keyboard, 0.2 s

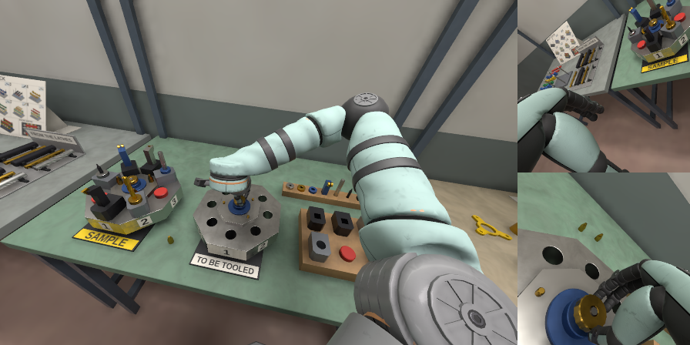R -23 398 375, 0 100 0, 33 0 95, 22, tips 5 23 103, 20 59 105, 5 56 104. L -387 166 -115, 0 100 0, 58 0 -81, 81, tips 13 10 103, 18 -89 104, 3 -90 105. Base. Head -36 31. Camera 1368, 5 61 79, 100 -8 0

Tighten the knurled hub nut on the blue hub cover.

R> x14 thumb -15 -25 12 index 2 15 5 middle 0 10 4
